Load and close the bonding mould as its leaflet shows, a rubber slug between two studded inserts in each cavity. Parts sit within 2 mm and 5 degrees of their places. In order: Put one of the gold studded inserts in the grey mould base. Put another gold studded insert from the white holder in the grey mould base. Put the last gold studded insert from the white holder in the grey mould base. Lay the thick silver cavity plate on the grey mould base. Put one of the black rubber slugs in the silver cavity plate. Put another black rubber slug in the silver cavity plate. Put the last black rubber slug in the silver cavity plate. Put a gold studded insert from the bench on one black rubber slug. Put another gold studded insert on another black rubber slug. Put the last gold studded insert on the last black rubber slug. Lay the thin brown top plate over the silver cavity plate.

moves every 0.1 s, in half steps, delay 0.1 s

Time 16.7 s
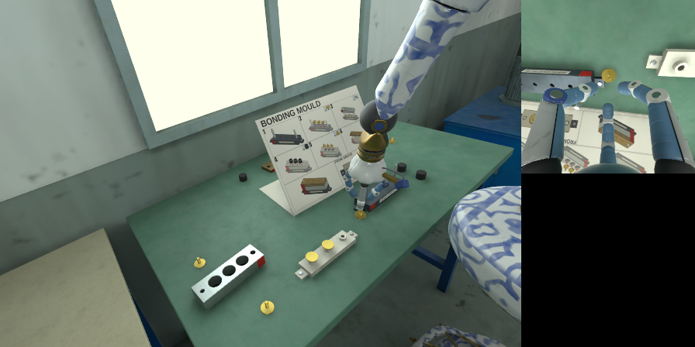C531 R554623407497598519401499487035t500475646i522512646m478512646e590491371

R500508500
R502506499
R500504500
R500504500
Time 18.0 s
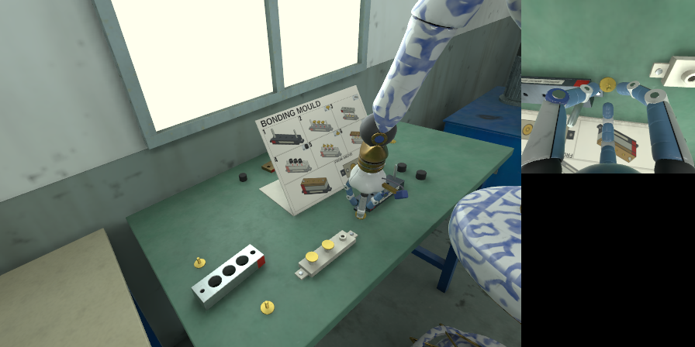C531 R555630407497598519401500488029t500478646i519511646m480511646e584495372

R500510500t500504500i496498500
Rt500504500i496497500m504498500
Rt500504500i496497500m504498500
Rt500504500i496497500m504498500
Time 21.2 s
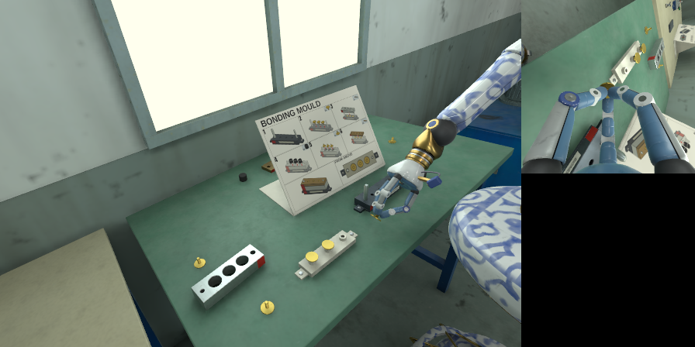C531 R564626396431560459429455554003t500490645i507504646m492505645e668534422

R505522493488502507500t500506497i492495495m508495495
R503522495t500505498i493496497m506497497
R502516499
R500508500i493496496
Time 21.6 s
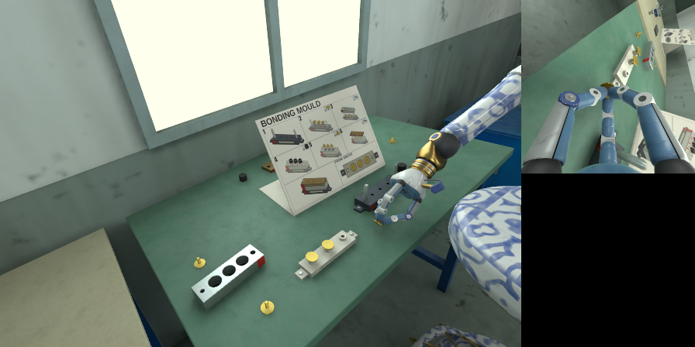C531 R565630394427551455433457560003t500490646i508504646m491504645e674547423

hold
hold
hold
R500500500
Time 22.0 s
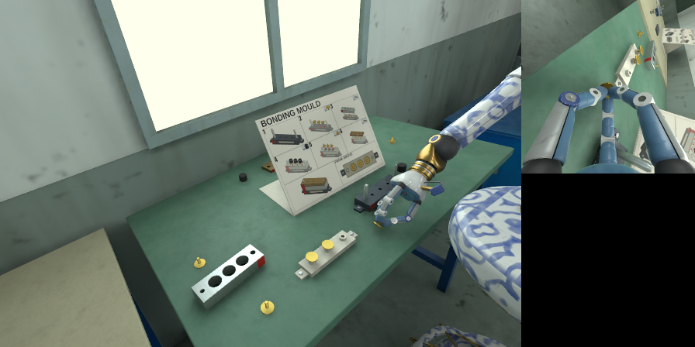C531 R565631394427551455433457560003t500490646i507504646m491505646e674547423

R500504500
R500508500
R500510500
R500510500
R500510500
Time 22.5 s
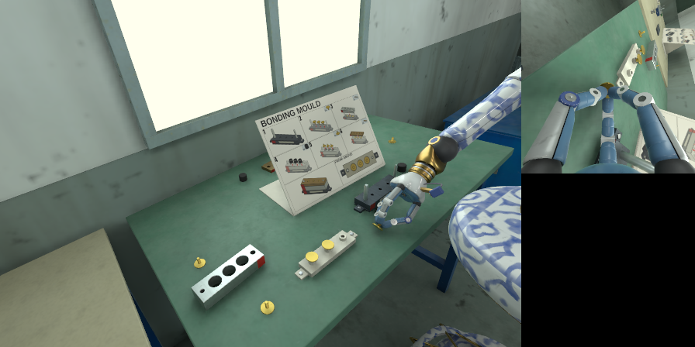C531 R565633394427551455433457560003t500490646i507504646m491505646e673549423

R500510500
R500510500
R500498500t500506497i492495495m507495496
Ri490494494
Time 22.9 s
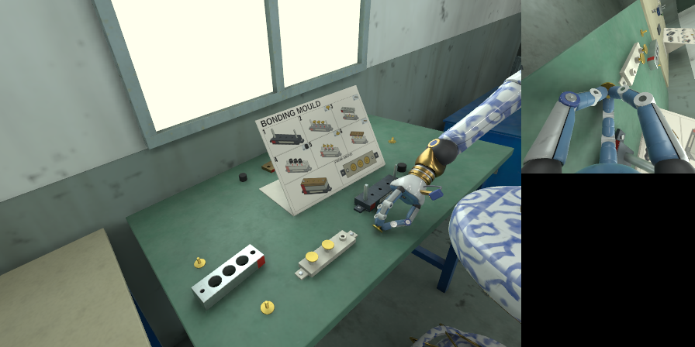C531 R565635394427551455433457560003t500491646i509505646m492505645e673550424

hold
hold
hold
hold
R507502505
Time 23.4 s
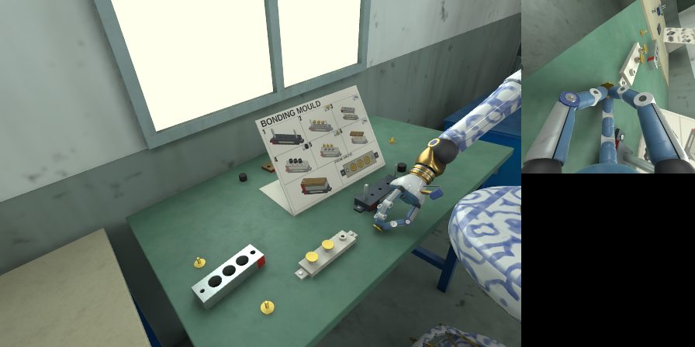C531 R565634394427551455433457560003t500490646i508504646m492505645e673550424

R513506507
R516510508
R515510509
R509508505t500507496i490494494m509495495
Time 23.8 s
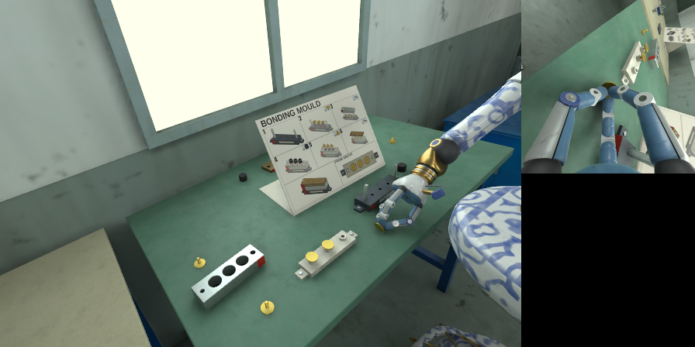C531 R567635395427551455433457560003t500490646i508504646m492505645e675550423

Rt500508496i489494494m510494494
hold
Ri488493493
Rt500506497i491494495m507495495
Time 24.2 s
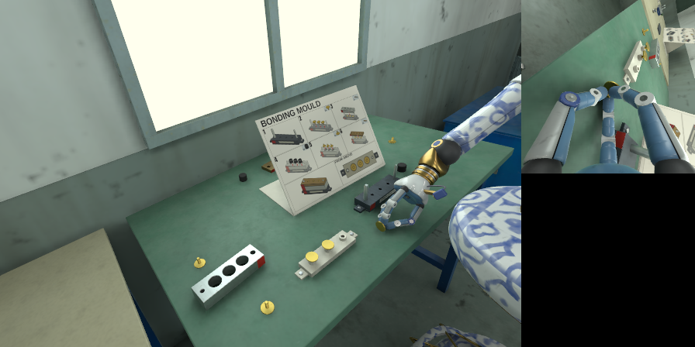C531 R568636396427551455433457560004t500490646i509505646m492505646e676551422

R501504502t500502499i497498499m503498499
Rt500499500i501500500m499500500
R502504503t500499500i501501500m499501500
R501504502t500498500i501501500m498501500
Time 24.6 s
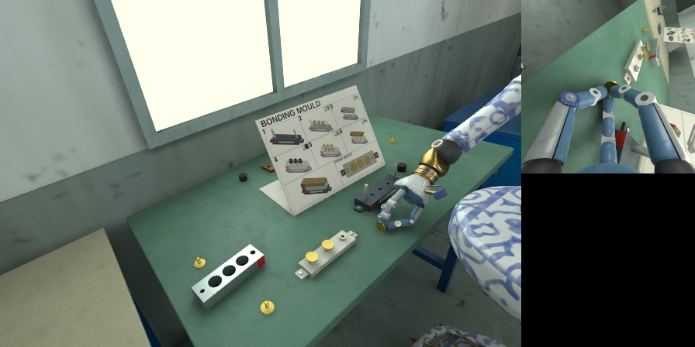C531 R568636396427551455433457560007t500489646i510505646m491506646e676551422

R501502502t500498500i502501500m498501500
Rt500493500i505503500m494503500
R504500502t500487500i509505500m488506500
R505498503t500485501m487506501
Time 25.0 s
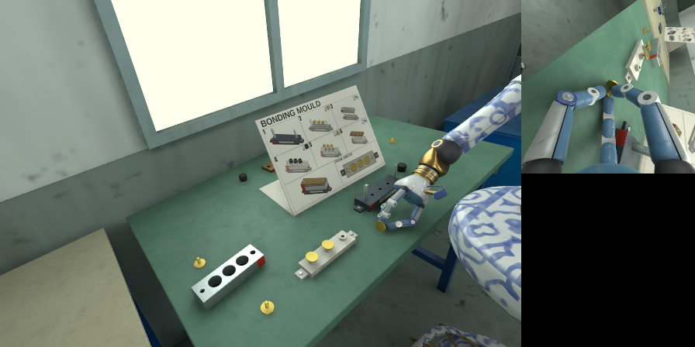C531 R569636397427551455433457560012t500486645i513508646m489508645e676551422

R509498505t500486502m487505501
R512496509t500488502m489503501
R516490510t500492502i499500500m494500501
R519484511t500502500i494497498m505495499
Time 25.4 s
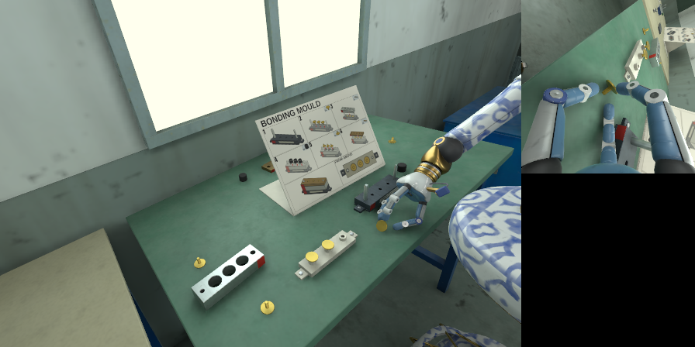C531 R571635398427551455433457560034t500475645i520511646m477514646e677549421

R517472509t500510498i490494496m513492496
R515462509t500512497i489494495m515492495
R509462505t500498502i506503502m498502502
R504466502t500495503i509505504
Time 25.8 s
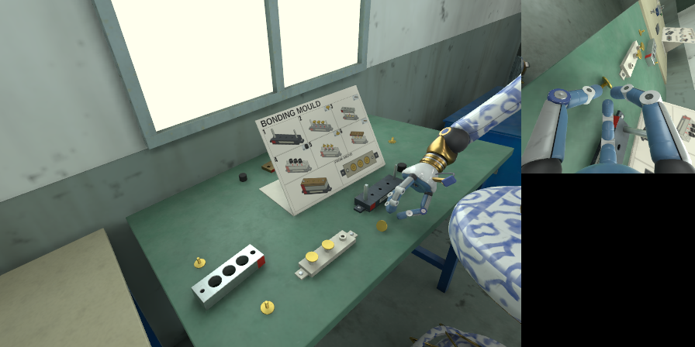C531 R574628400427552455433457560012t500483644i510506642m488506643e680543418

R500480500
hold
hold
hold
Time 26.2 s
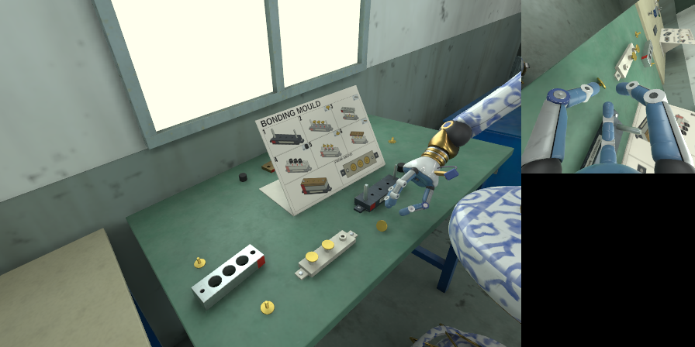C531 R575625400427552455433457560030t500477647i519511647m480511647e681540416

R495486497
R488476494500500497500
R481478489503502490500
R477486487506504482500
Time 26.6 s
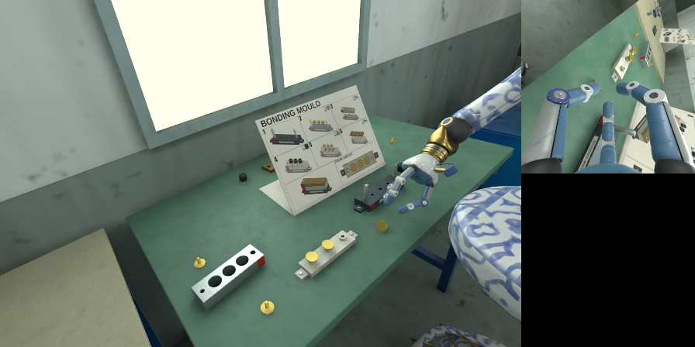C531 R573622399428553456432458560030t500477647i519511647m480511647e680537416

R481492489509504473500
R487494493512506467500
R489496493514506466500
R489496493514506463500
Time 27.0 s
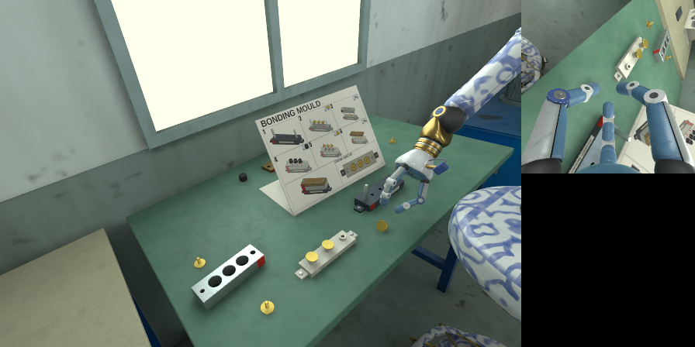C531 R569621397439570463427468560030t500477647i519511647m480512647e666520417

R489498493514508463500
R489498493516508465500
R491498495515508468500
R491496495517508466500
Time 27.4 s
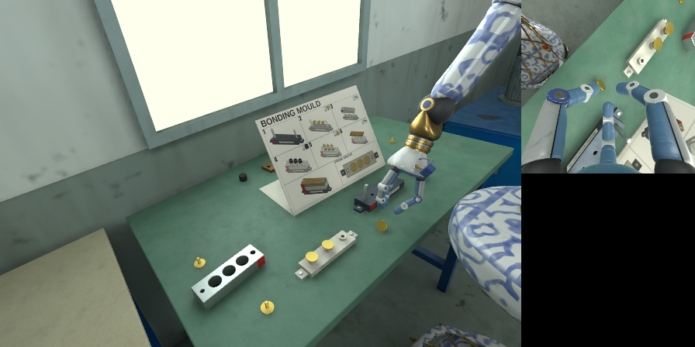C531 R568621396458587474423481561030t500477647i520511647m480512647e642500408

R491496495517508466500
R488496494517508466500
R488498494517508466500
R488498494516508469500
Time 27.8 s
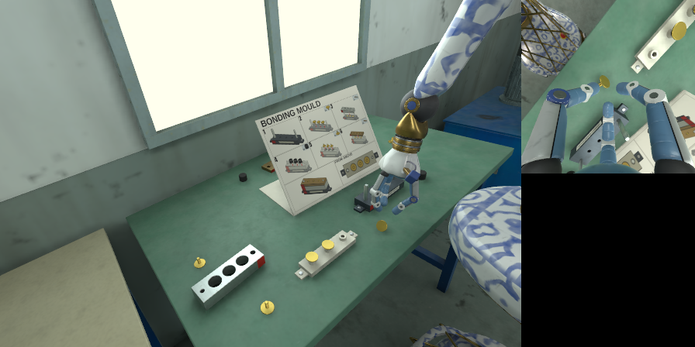C531 R566620395479597487424492565030t500477647i520511647m480512647e618489392

R489498496516508475500
R492498496514506476500
R493498498511504481500
R496500498507502487500
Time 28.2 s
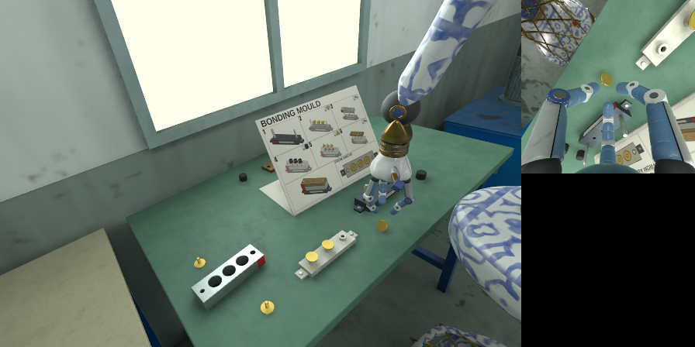C531 R564620394496600497427499568030t500477647i520511647m480512647e604487379

R499502498
hold
R500502500
hold
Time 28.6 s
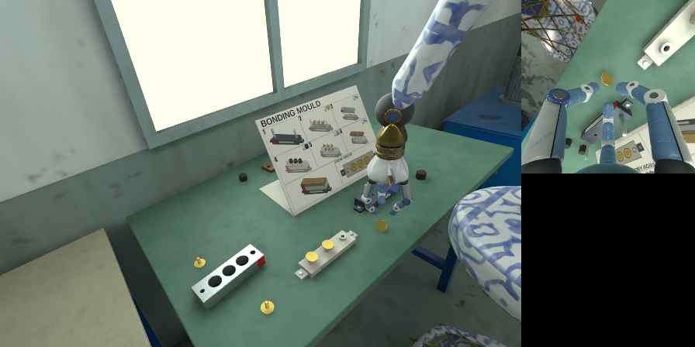C531 R564620394500600500427501569030t500477647i520511647m480512647e600487376

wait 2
Rt500497501i503502501m497501501
Rt500483504i515509504m485508504
Rt500464505i531518505m469518505
Rt500454501i538522502m462522502
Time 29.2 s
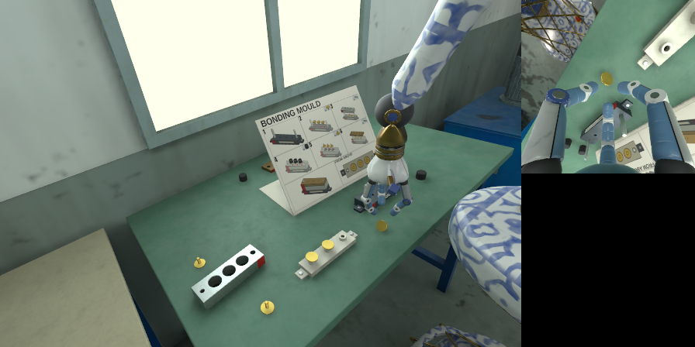C531 R563621394500600500427501569041t500471649i524514648m476514648e600487376

Rt500465497i532519497m468519497
Rt500478495i523513494m477513494
Rt500488496
Rt500494498
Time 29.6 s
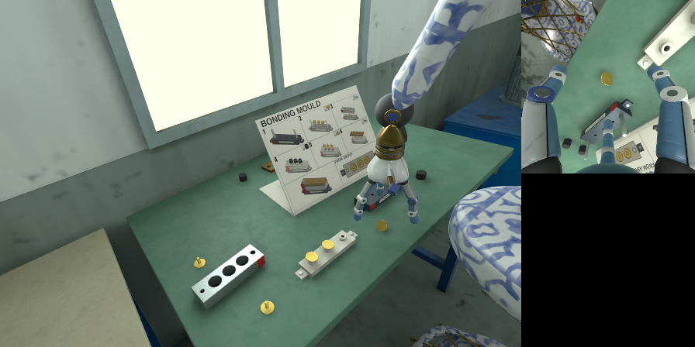C531 R564621394500600500427501569134t500424649i564537649m436537649e600487376

Rt500496499m497502499
Rt500498499
R500500500502498499500t500510500i496498500m504498500
R500500500505492493500t500513500i491495500m510494500
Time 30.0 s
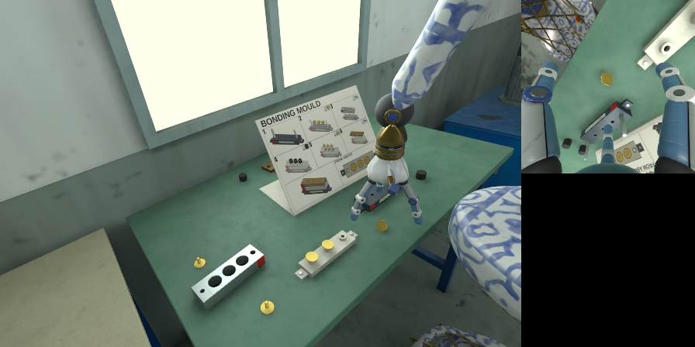C531 R564621394500600500427501569142t500417647i570540647m429541647e600487376

R499502498506484488500t500512500i490494500m510494500
R498502497508476484500t500508499i491495499m509495499
R498502497508472481500t500506500i491495500m509495500
R498502497508470478500t500505500i490494500m510494500
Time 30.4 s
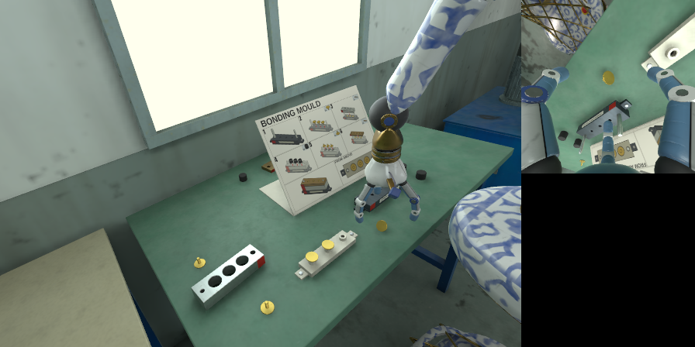C531 R564621394508600504420504560121t500432647i559534647m441534647e596488374

R497502500509468475500t500505500i490494500m510494500
R497502500507468474500t500506500i490494500m510494500
R498502497506468472500t500507500i490494500m510494500
R498502497505468473500t500508500i490494498m510494499
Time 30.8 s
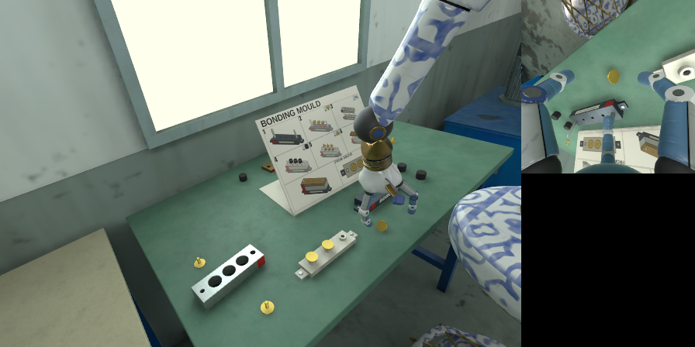C531 R563621394523596513410516540098t500439647i547527647m453527647e589491371

R498504497503468472500t500509500i490494494m510494495
R496504498501470472500t500509500i490494490m510494490
R496502498499470470500t500508500i490495489m510494488
R499502498499472470500t500511495i496498494m504498494
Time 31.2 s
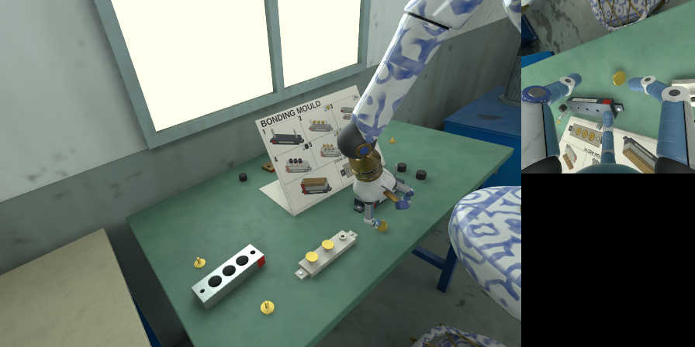C531 R563622393538590522408535519069t500450647i534519641m466519642e581496369

R499504498498472468500t500512490i497498495m503498495
R498504497498472468500t500511488i499499498
R498504497495474468500t500508495i497498498m503499498
R499504498494476467500t500503502i495497497m506497497
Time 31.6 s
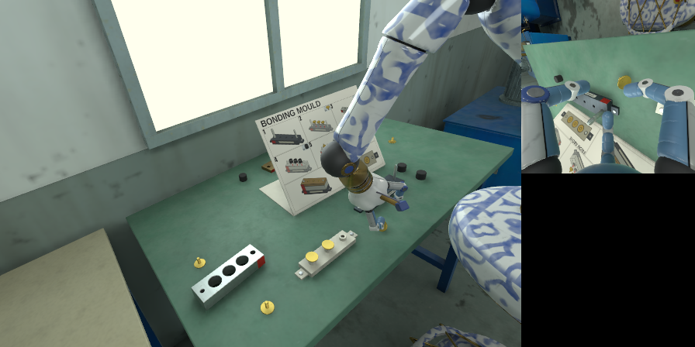C531 R563622393552580531416555499050t500465637i528516633m472516633e573503368

R499506498494476467500t500498502i500501500m500501500
R498506497492476468500t500501496i502501501m498501501
R499504498492478468500t500501495
R497504500492482471500t500502496
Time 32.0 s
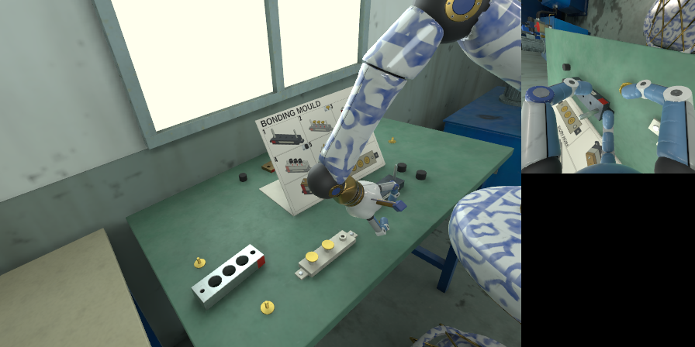C531 R563623393564567538434573482047t500467637i526515632m474515632e566512367

R499508498493486475500
R499516498496492482500
R500520497498496491500
R499518498
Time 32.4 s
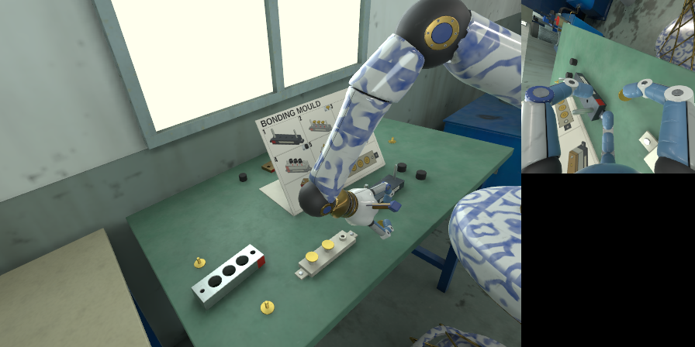C531 R563625393571556542451583472047t500469633i527515633m473516633e561520367

R500512500500498500500
R500508500
hold
hold
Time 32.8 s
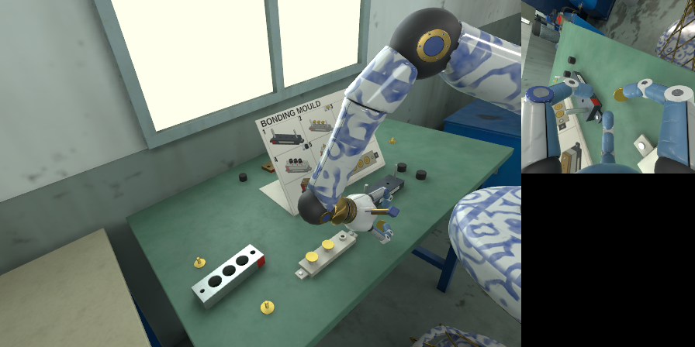C531 R563628392571555543452583471047t500469633i527515633m473516633e559523367

hold
hold
R509512505
R517524509
R519526511
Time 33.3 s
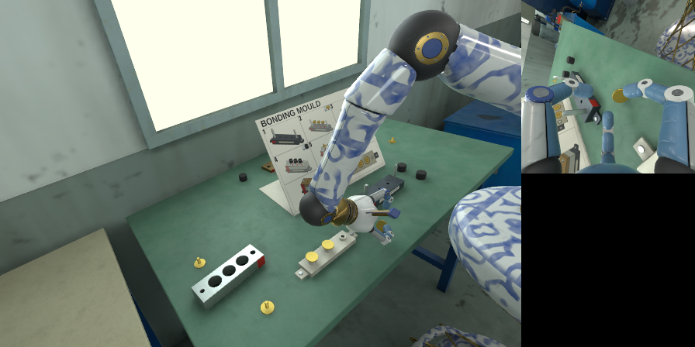C531 R564630393571555543452583472047t500469633i527515633m473516633e559523367

R515522509
R511516507
R507508505
hold
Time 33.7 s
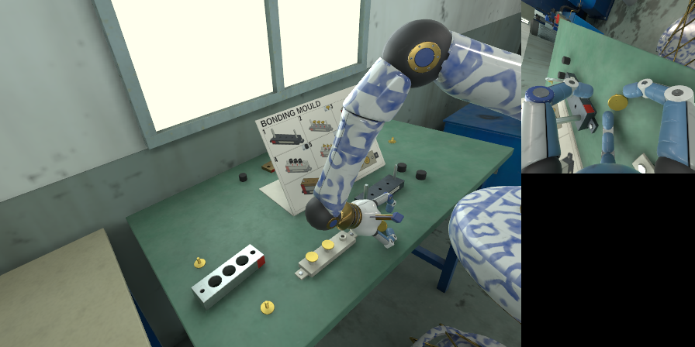C531 R567634395571555543452583472047t500469633i527515633m473516633e558526368

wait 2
R500502500
R500504500
R500506500
R500508500
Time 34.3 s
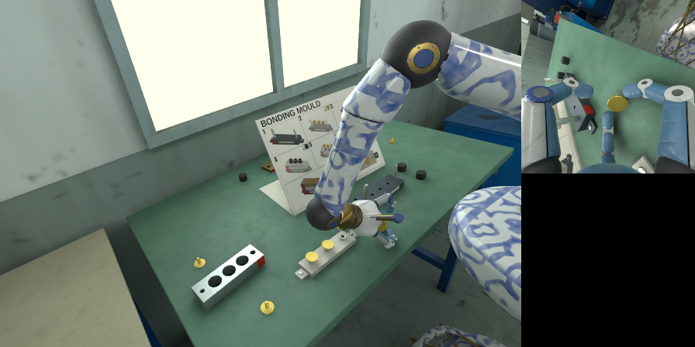C531 R567635395571556543452583472047t500469633i527515633m473516633e558526368

R501508502
R500498500m500501500
R503498500i500502500m500502500
hold
